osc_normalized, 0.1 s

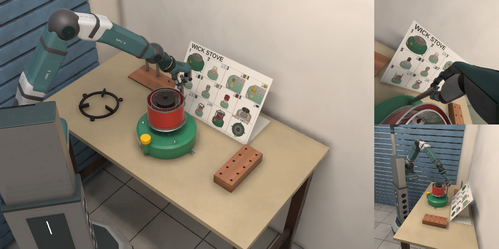R 251 -562 231, 1 -4 -100, 30 -95 4, 1, tips 9 35 125, 21 57 126, 7 45 70. Base. Camera -1178 -327 1427, 70 -13 -70, -18 -98 0

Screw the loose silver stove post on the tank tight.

[0.000, 0.000, 0.000, 0.000, 0.000, 0.000, 1.00, 0.000, 0.000, 0.000, 0.000, 0.000, 0.000, 0.000, 0.000, 0.000, 0.000, 0.000, 0.000]
